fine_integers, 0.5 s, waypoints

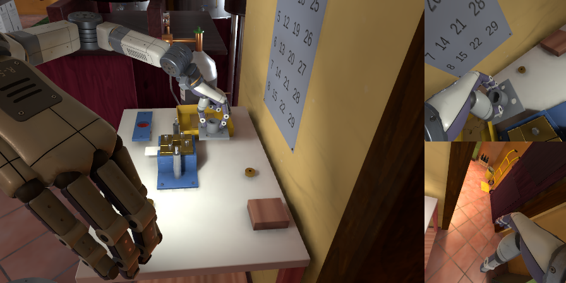R 625 -34 398, 0 0 -100, 100 0 0, 96, tips 15 -12 123, 21 106 124, 4 106 125, -13 107 122, -28 104 102. L 498 579 132, 0 0 -100, -88 -48 0, 32, tips 15 -23 124, 25 -69 125, 6 -70 125, -10 -43 56, -22 -41 51. Base. Camera 785 -161 598, -30 77 -56, 92 38 3
62459,-3431,39824,-22205,-22213,18,9600,1495,-1202,12307,2111,10564,12424,395,10632,12533,-1254,10667,12163,-2812,10436,10223,49840,57934,13164,27050,-15972,66,3197,1482,-2282,12405,2461,-6939,12535,593,-7019,12517,-1037,-4273,5581,-2173,-4145,5110,0,0,0

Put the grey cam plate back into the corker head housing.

62375,-3517,39860,-22211,-22214,0,9600,1492,-1201,12307,2112,10562,12425,393,10631,12533,-1256,10666,12164,-2813,10435,10223,41522,51171,14661,27005,-15994,41,1719,1907,-6170,10810,2120,-4912,11882,540,-5099,11753,-1060,-4310,5554,-2098,-4062,5172,8,4,-1
